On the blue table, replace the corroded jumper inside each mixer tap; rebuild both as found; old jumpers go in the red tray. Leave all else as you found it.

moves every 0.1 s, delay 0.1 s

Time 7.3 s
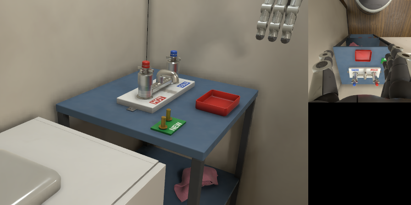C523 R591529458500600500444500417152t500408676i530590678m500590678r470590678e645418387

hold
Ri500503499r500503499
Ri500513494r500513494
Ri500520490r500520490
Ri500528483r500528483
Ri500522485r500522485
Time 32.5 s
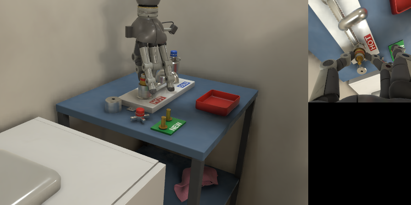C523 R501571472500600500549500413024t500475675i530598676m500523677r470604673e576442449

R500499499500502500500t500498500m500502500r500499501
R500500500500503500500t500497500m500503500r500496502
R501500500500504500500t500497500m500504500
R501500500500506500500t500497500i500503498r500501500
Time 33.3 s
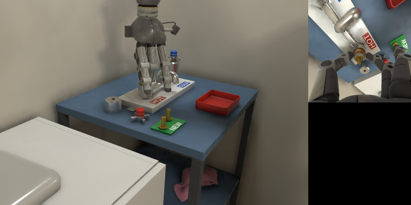C523 R501571472500600500535500406036t500469676i530600674m500528678r470603673e574441447

R500500500500550500500i500514490r500513490
R499500500500550500500t500499500i500510492m500501500r500507494
R500500500500550500500e490496483
R500499500500550500500i500503497r500502498
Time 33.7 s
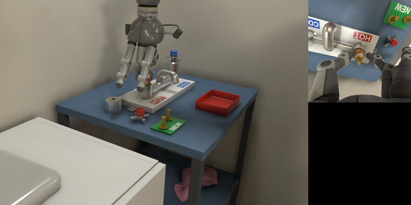C523 R501571472500600500458500409038t500468676i530621660m500529678r470622659e571439441

R500499500500549500500
R500500501500550500500r500502498
R500500501500550500500r500503497
R500500500500550500500
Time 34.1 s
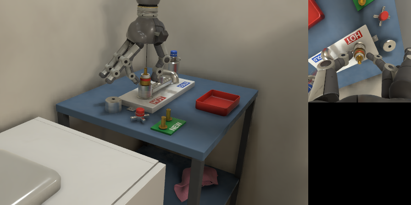C523 R500571473500600500407500464039t500468676i530624657m500530678r470622660e566438435

R500500500500549500500
R501500500500549500500r500504496
R501500500500550500500
R500500500500549500500
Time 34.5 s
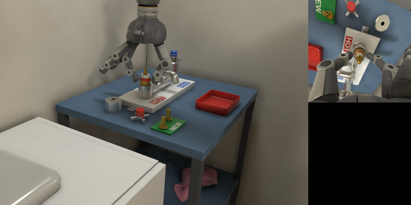C523 R500571473500600500405500530039t500468676i530624657m500530678r470622660e562438429

R500500500500546500500
R500500500500541500500
R501500500500531500500
R500500500500520500500
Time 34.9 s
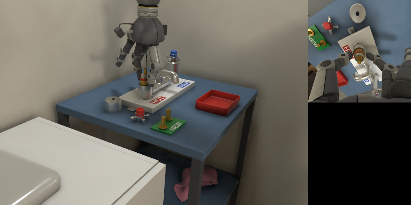C523 R501571473500600500455500589039t500468676i530624657m500530678r470622659e558439422

R500500500500510500500
R500500500500503500500
hold
R500500500
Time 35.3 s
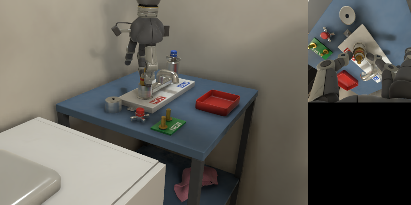C523 R501571473500600500474500596039t500468676i530624657m500530678r470622659e557439421

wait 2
Rt500504500m500496500r500503498
R500500500500499500500t500505500
R500500500500498500500t500505500m500496500
R500500500500497500500t500505500m500496500
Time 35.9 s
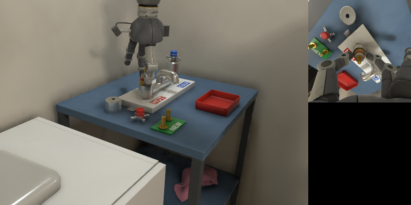C523 R501571473500600500473500596034t500470676i530624657m500528678r470623658e557439421

R500500500500497500500t500499500m500496500
R501499501500494500500t500499500m500496500
R500499501500486500500t500504499i500499501m500496499r500499501
R500500500500476500500t500509498i500495505m500491497r500494505
